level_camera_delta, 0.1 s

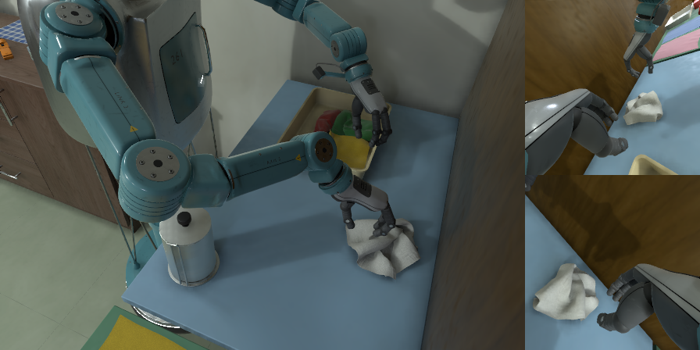R 207 649 521, 9 100 -2, 96 -9 -25, 36, tips 15 21 124, 21 72 125, 4 72 125. L 248 609 755, 4 97 -22, -51 21 83, 36, tips 15 -21 124, 21 -72 126, 4 -73 126. Base. Camera 1582, 0 70 72, 100 0 0

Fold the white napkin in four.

R500502503500500500501t500500500i500500500m500500500 L500500500500500500499t500500500i500500500m500500500 B500500500
